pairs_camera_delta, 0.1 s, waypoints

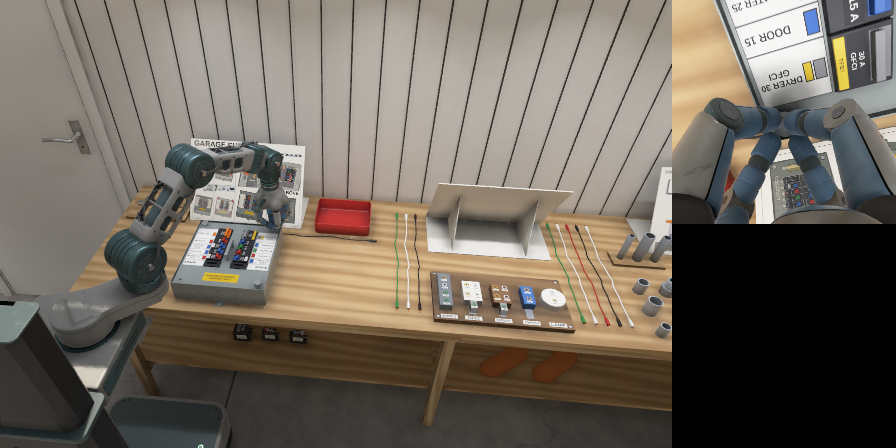R -212 -1 1606, -1 76 65, -40 -60 69, 17, tips 0 -16 157, 13 0 156, 0 19 159, -17 0 158. Base. Camera 1939, 1 -76 -65

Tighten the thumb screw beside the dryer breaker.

position x=-1 y=+2 z=+4 rotation rx=-0.2 ry=+20.6 rz=+17.5 grip=-2 thumb thumb_x=+0 thumb_y=+0 thumb_z=+1 index index_x=+8 index_y=+0 index_z=+4 middle middle_x=+0 middle_y=-2 middle_z=-1 ring ring_x=+1 ring_y=+0 ring_z=+0 | base forward=+0 left=+0 turn_left=+0.0
